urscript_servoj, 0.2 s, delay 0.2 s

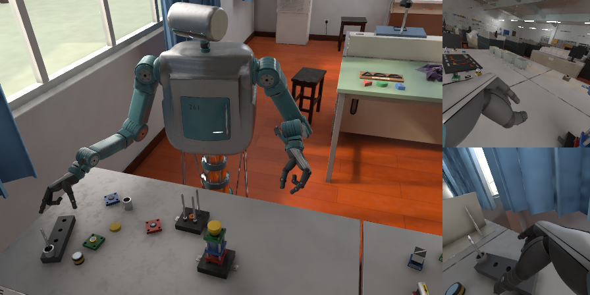R joints 0 19 22 97 12 -35 77, 513 -491 899, 80 27 -54, 32 -95 0, 72, tips 15 -12 123, 16 106 124, 6 44 80. L joints -8 28 12 137 14 -67 86, 454 332 1019, 64 -45 -62, -58 -82 0, 11, tips 15 -28 124, 15 -66 125, 6 -44 74. Torso joints 358. Base. Camera 1362 271 1770, -82 -14 -55, -15 99 -4
servoj([0.0083, 0.3277, 0.3880, 1.6892, 0.2118, -0.6121, 1.3367]) # right
rq_move(64) # right
set_thumb([0.015, -0.012, 0.123]) # right
set_index([0.016, 0.106, 0.124]) # right
set_middle([0.006, 0.044, 0.080]) # right
servoj([-0.1407, 0.4825, 0.2173, 2.3962, 0.2445, -1.1607, 1.4980]) # left
rq_move(224) # left
set_thumb([0.015, -0.028, 0.124]) # left
set_index([0.015, -0.066, 0.125]) # left
set_middle([0.006, -0.044, 0.074]) # left
set_torso([0.358])
set_base([0.000, 0.000, 0.0000])

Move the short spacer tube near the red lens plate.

servoj([0.0262, 0.3322, 0.3790, 1.6714, 0.2105, -0.6139, 1.3327]) # right
rq_move(98) # right
set_thumb([0.015, 0.001, 0.125]) # right
set_index([0.015, 0.098, 0.126]) # right
set_middle([0.006, 0.043, 0.074]) # right
rq_move(223) # left
set_middle([0.007, -0.044, 0.074]) # left
